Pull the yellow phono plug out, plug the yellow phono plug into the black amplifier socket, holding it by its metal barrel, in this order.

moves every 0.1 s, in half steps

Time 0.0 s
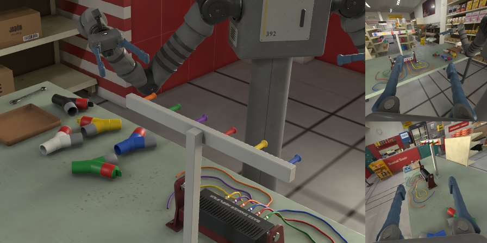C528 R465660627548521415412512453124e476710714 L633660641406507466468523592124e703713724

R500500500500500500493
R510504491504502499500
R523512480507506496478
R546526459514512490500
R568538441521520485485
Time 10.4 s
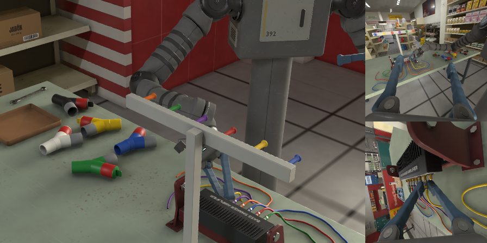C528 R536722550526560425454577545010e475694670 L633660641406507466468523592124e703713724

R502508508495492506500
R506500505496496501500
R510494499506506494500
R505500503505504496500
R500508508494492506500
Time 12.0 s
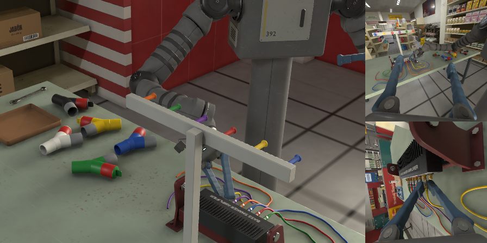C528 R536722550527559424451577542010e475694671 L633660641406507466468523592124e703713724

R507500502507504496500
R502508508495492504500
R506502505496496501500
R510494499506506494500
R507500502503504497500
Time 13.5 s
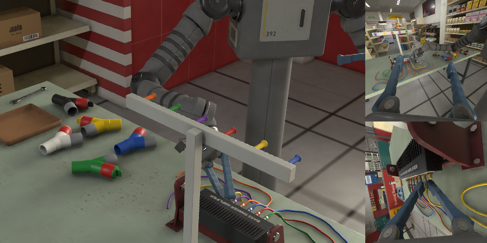C528 R536722550527559424452577542010e476695671 L633660641406507466468523592124e703713724

R510494499506506494500
R505500503503502497500
R502508508495492506500
R506502505496496501500
R510494499506506494500
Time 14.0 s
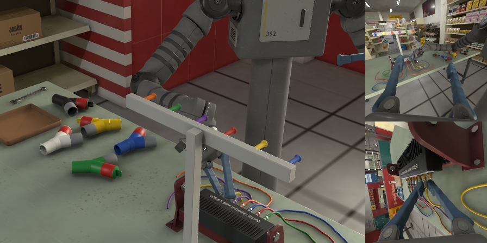C528 R536722550527559424452577543010e476695671 L633660641406507466468523592124e703713724

R507500502503502497500
R500508508495492506500e488494508
R505502503497496503500
R508494500506506494500
R505500503505504496500
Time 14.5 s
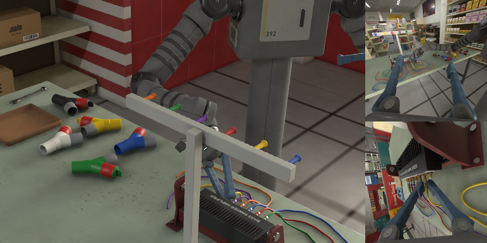C528 R536722551526560425454576545010e476695670 L633660641406507466468523592124e703713724

R500508506495492506500
R505502503496496501500
R510494499506506494500
R505500503503502497500
R500508506494492506500
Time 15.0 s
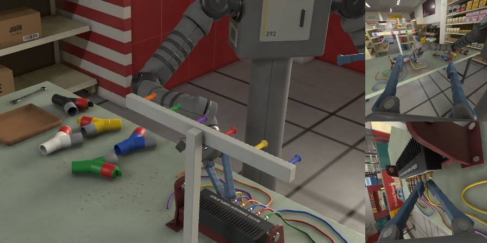C528 R536722551527560425454577545010e476695670 L633660641406507466468523592124e703713724

R503502503497496503500
R508494500506506494500
R505500503505504496500
R500508506495492506500
R503502503497496503500
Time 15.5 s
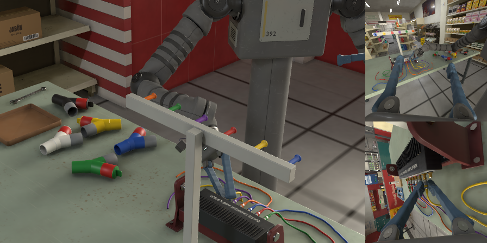C528 R537722551527559424452577542010e476695671 L633660642406507466468523592124e703713724

R510492497506508494500
R508494500508508493500
R507500502499500498500
R503502503495494504500
hold
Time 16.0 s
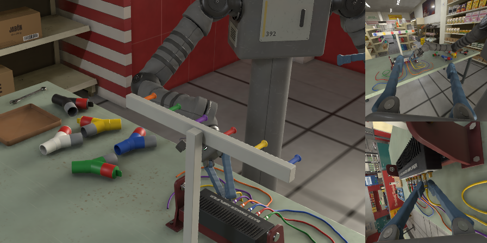C528 R537722551526560424454577544010e476696671 L633660641406507466468523592124e703713724

hold
R505500503500498500500
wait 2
R502506506497494503500
R500510508494490506500
R505500503501500497500
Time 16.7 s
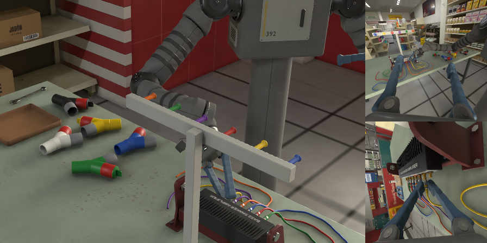C528 R537722551528558423450577540010e476695671 L633660641406507466468523592124e703713724

R510492497512510490500
R507500502507506496500
R500508506495494506500
R503502503496496501500
R508494498506506494500
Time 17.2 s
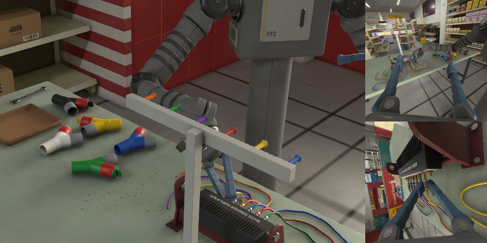C528 R537722551527559424452577543010e476696671 L633660642406507466468523592124e703713724

R504500499503504497500
R497508503494492506500
R501500502495496504500
R505492496506506494500
R502498499504504499500
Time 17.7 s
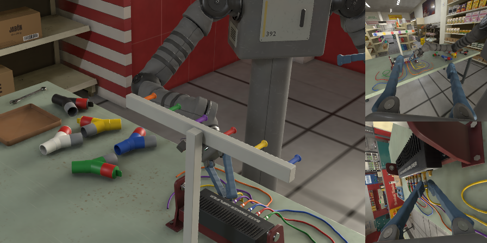C528 R538722551527561425454576546010e476696671 L633660641406507466468523592124e703713724

R495508506494492506500
R495506506492490507500
R500500500500500500500
R502498499505506496500
hold
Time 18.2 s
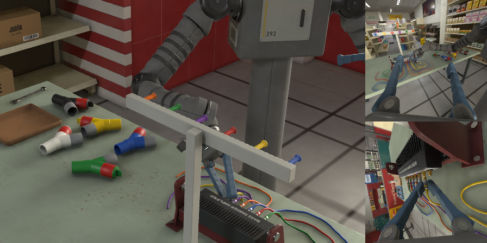C528 R537722552527560424452576543010e476696671 L633660641406507466468523592124e703713724

R502498499
hold
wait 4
R501498497
hold
hold
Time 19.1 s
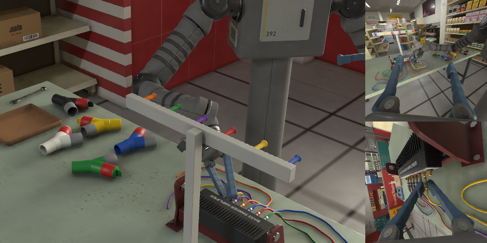C528 R538722552527560425453577544010e477696671 L633660642406507466468523592124e703713724

R503498501
R505500503
R511500507
R512500511e496498501
R509500514
R498500515
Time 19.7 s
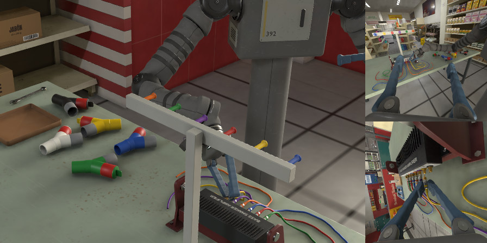C528 R539722553527559424453577543010e476696671 L633660642406507466468523592124e703713724

R489500520
R482500522
R477502520
R479500513
R485500507
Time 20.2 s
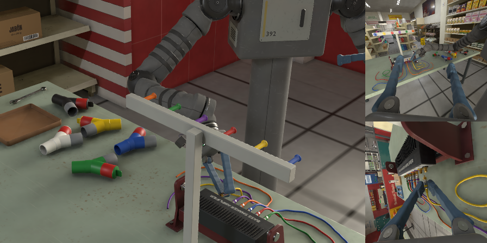C528 R536722557527560424453577544010e473695675 L633660641406507466468523592124e703713724

R489500504
R494500500
hold
hold
hold
R497502499
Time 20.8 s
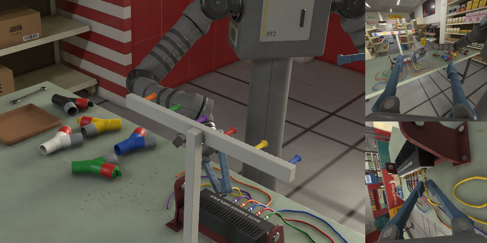C528 R535722557527560424453577544010e472695676 L633660642406507466468523592124e703713724

R496502499
R493502498
R492500496
R492500494
R494498494
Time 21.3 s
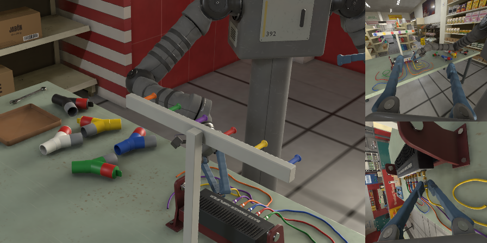C528 R533722556527560424453577544010e472694676 L633660641406507466468523592124e703713724

hold
R497500497
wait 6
R501502502
hold
hold
hold
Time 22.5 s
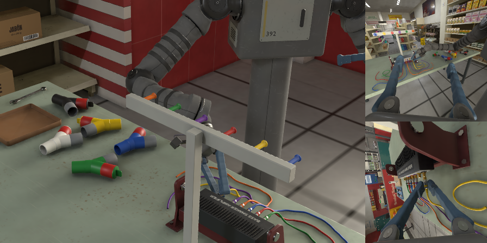C528 R533722556527559424453577543010e472694676 L633660642406507466468523592124e703713724

R496500499
R491500499
R485506498497496503500
R483508499494494506500
R490500495502502499500
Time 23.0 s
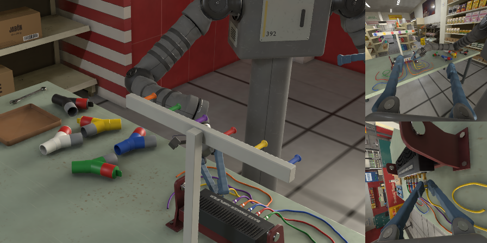C528 R532722556529558424450577540010e471694676 L633660642406507466468523592124e703713724

R497492490512512492500
R494500494507506496500
R489508499494496506500
R492502496495498504500
R498494492505508496500
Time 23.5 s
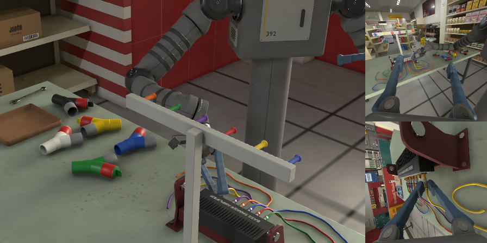C528 R532722555528559424452577542010e471694676 L633660642406507466468523592124e703713724

R494500495506506498500
R489510499495494506500
R492502496497498503500
R498494492505508494500
R494500495503506497500
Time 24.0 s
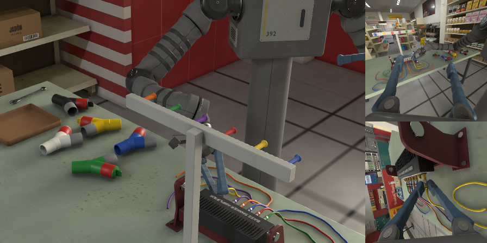C528 R532722555527560425454577545010e471694675 L633660642406507466468523592124e703713724

R489510499494494506500
R492502496497496503500
R497494490507508496500
R494500495504504499500
R489510499494494506500
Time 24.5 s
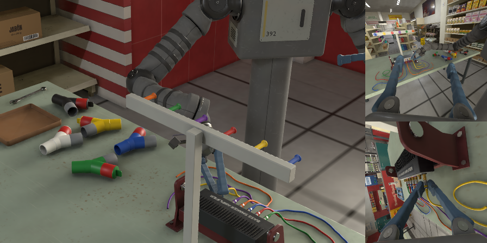C528 R532722555527560425454577545010e472694675 L633660642406507466468523592124e703713724

R492502496495498504500
R497494490506508494500
R494500495504506499500
R487508500494494506500
R491502497497498503500
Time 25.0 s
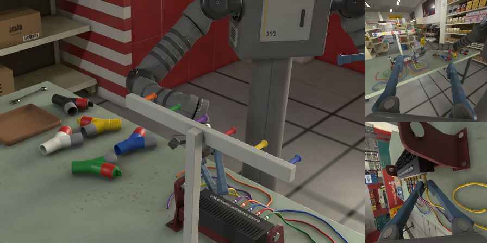C528 R532722555528559424452577542010e472695676 L633660642406507466468523592124e703713724

R498494492507508496500
R494500495504504499500e500492492
R489508499494494506500
R492502496495496504500
R498494492507508496500
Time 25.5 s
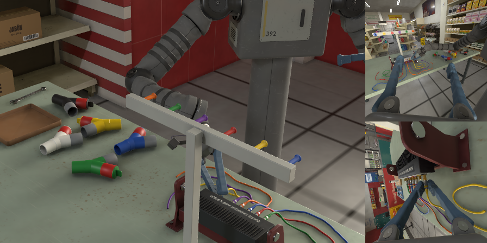C528 R532722555528559424452577542010e471694676 L633660642406507466468523592124e703713724

R492500496504504499500
R487508500494494506500
R492502496497498503500
R497492490506510494500
R498496492509510495500
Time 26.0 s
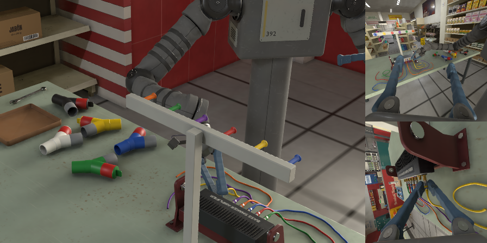C528 R532722555527561425455576546010e471694675 L633660642406507466468523592124e703713724

R494500495500502500500
R493502498495496504500
R493502498495496504500
R493502498
hold
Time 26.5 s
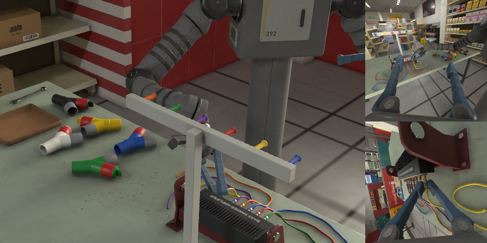C528 R532722555528560425453577544010e471694675 L633660642406507466468523592124e703713724

hold
R496502499
R498502501501502502510
R498502501500502500506
hold
R498502501500500500500
hold
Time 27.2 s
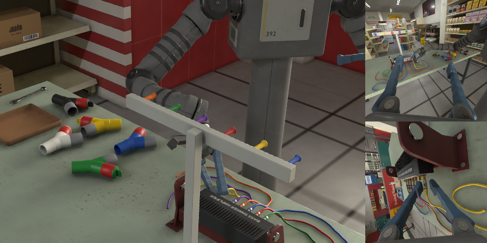C528 R531722555527560425453577544016e472694676 L633660641406507466468523592124e703713724

hold
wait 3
R503498503
R506498505
R508498504
R508498504
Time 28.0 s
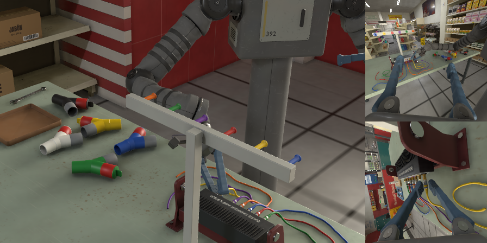C528 R532722555527560425453577544016e472694676 L633660642406507466468523592124e703713724

hold
hold
hold
R500500500500500500484
hold
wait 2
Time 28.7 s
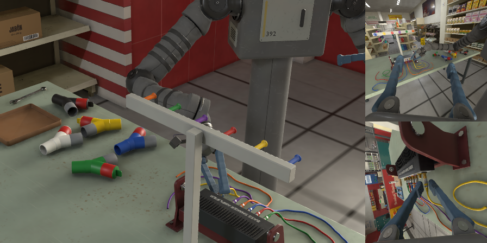C528 R533722556527560425453577544015e472694676 L633660641406507466468523592124e703713724

hold
R500500500
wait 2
R494504500495496506500
R487508500494492506500
R492498494500502500500
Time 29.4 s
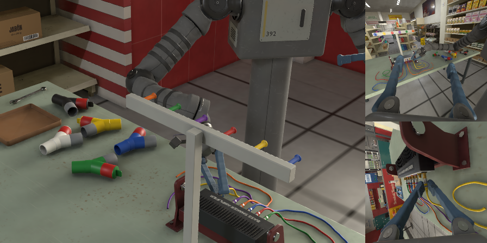C528 R532722556528559424451577541009e471694676 L633660642406507466468523592124e703713724

R498488488510512491500
R495496491505506496500
R489506497494494506500
R491498492495496504500
R496490489505508494500
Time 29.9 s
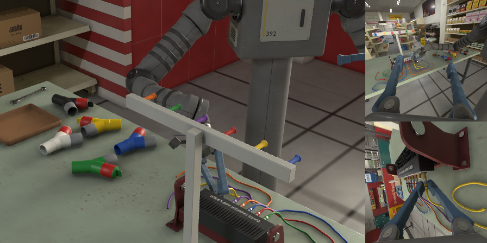C528 R532722556528559424451577542009e471694676 L633660642406507466468523592124e703713724

R493496492504506499500
R488504495494494506500
R491498492495498504500
R496490489505508494500
R493496492502506499500
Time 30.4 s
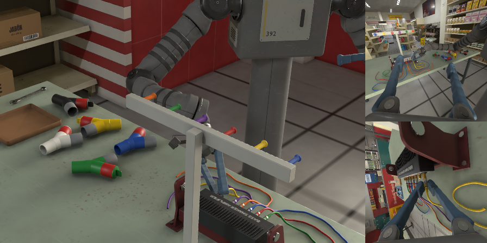C528 R532722555528560425453576544009e472695675 L633660642406507466468523592124e703713724

R486506496492494507500
R491498492495498504500
R496490487505508494500
R493496492504504499500
R486504496492494507500
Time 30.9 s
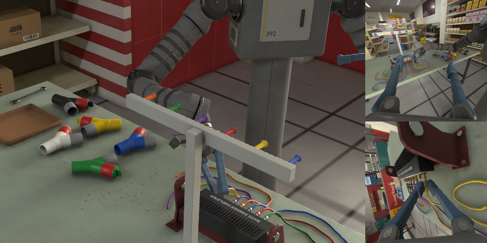C528 R532722555527561426455576546009e472695675 L633660642406507466468523592124e703713724

R491498492495498504500
R496490487505508494500
R493496490504506499500
R486506496492494507500
R491498492495498504500
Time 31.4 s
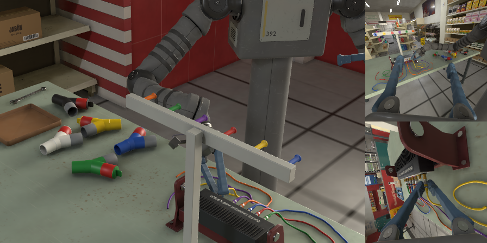C528 R532722555528560425453576544009e472695675 L633660642406507466468523592124e703713724

R496490487505508494500e504494486
R493496490504504499500
R486504496492494507500
R491498492495498504500
R496488487505510494500
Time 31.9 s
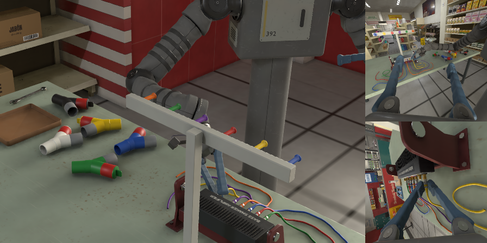C528 R532722555528559424451577542009e471694676 L633660642406507466468523592124e703713724

R496490487506510494500
R493496492498500501500
R491498492
hold
hold
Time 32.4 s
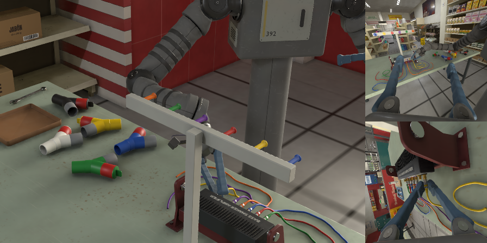C528 R532722555528560425454577544010e472694675 L633660642406507466468523592124e703713724

hold
R491504497494496506500
R489506497492492507500
R494498494500502500500
R498490488510512493500
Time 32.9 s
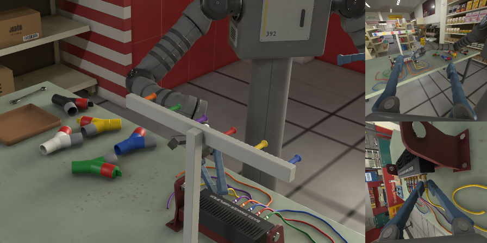C528 R532722555528559425452577542010e471694676 L633660642406507466468523592124e703713724

R495496491504506499500
R489504497494494506500
R492498494494498502500
R496490489505508494500
R494496494503506497500
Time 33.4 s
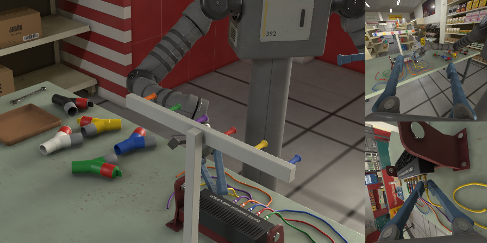C528 R532722555527561425454576546010e472695675 L633660642406507466468523592124e703713724

R489504497494494506500
R494498494495496504500
R499490490505508496500
R496496493502504499500
R489504497492494507500
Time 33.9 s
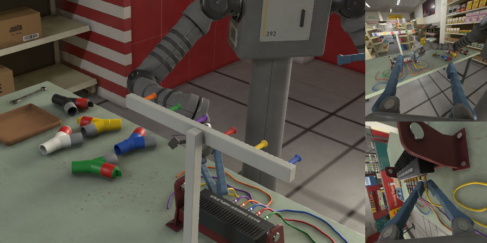C528 R531722554527561425454576545010e473695674 L633660641406507466468523592124e703713724

R494498494494496502500
R499490490505508494500
R496496493503506497500
R489504497494494506500
R494498494495496504500
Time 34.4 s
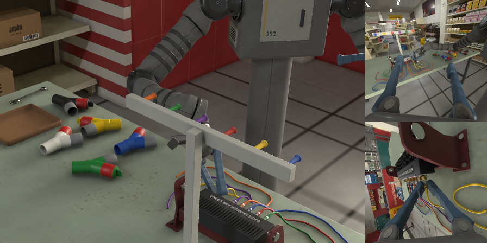C528 R531722554528559425452577542010e472695675 L633660642406507466468523592124e703713724

R499490490505508494500
R496496493504506499500
R489504497494494506500
R494498494495496504500
R499490490505508494500
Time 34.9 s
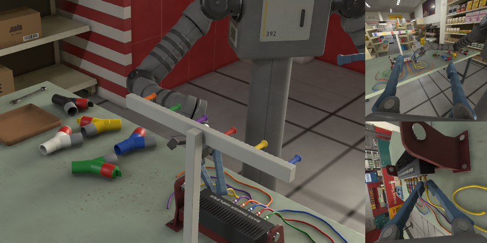C528 R531722554528560425452577543010e472695676 L633660642406507466468523592124e703713724

R494496494501504497500
R489504499492494507500
R494498494495496504500
R499490490505508496500
R496496493503506497500
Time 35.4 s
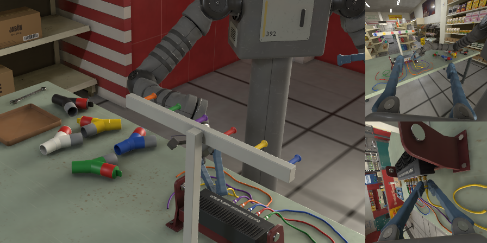C528 R531722554527561425454576546010e473695675 L633660642406507466468523592124e703713724

R491504499494494506500
R494498495494496502500
R499490490505508494500
R494496494503504497500
R491504499494494506500
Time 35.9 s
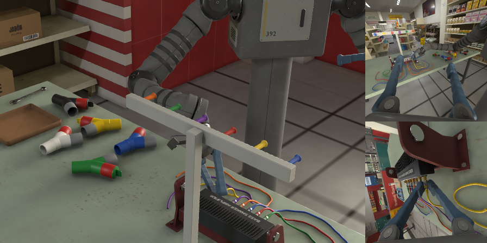C528 R531722554527561425454576545010e473695675 L633660642406507466468523592124e703713724

R494498495495496504500e492494502
R499490490505508496500
R496496493504504499500
R491504499494494506500
R494498495494498502500
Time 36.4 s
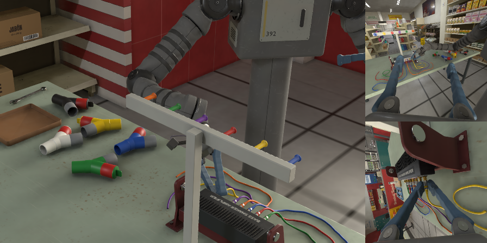C528 R531722554528560425452577543010e472695675 L633660642406507466468523592124e703713724

R499490490505510494500
R500492492506510494500
R496496495500500500500
R494498495493494504500
hold
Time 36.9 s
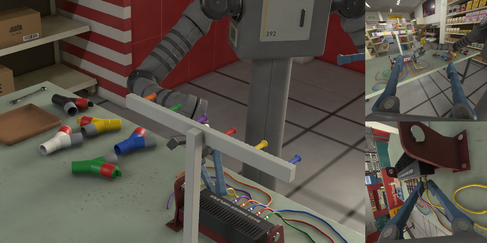C528 R531722554527560425453576545010e473695675 L633660642406507466468523592124e703713724

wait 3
R497498499
R500498500
R503500503
R506500505
hold
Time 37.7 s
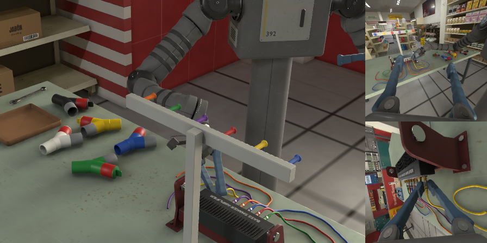C528 R531722554527560424453577544010e473695675 L633660641406507466468523592124e703713724

hold
hold
R503500503
R501500502502500499512
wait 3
R500500500
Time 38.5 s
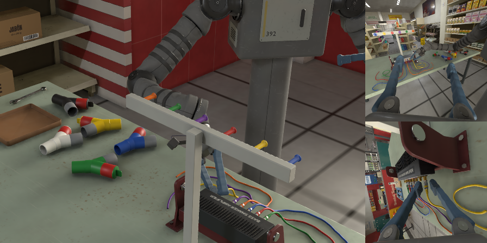C528 R531722554527560425453576544022e473695675 L633660642406507466468523592124e703713724

hold
R500498500500500500503
R497492509503500503500
R493484519507500508507
R488472535514500517500
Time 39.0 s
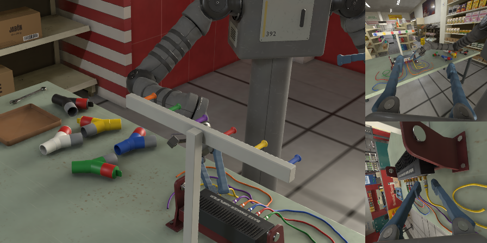C528 R531721555526562426452575545032e472694675 L633660641406507466468523592124e703713724

R487462546522500523506
R487452552525500526500
R487446552527500527500
R491444551528500529500e480418450
R496442547527500527500e484408442
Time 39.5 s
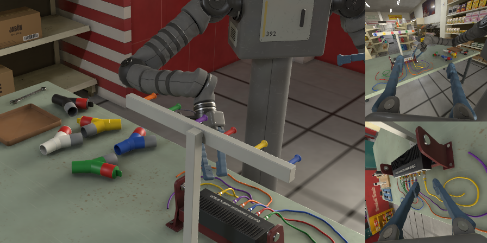C528 R528712565514576436440558556038e466681668 L633660641406507466468523592124e703713724

R497448539524500524500e489410445
R499458530519500519503e495424456
R499474517512500513500e497450471
hold
hold
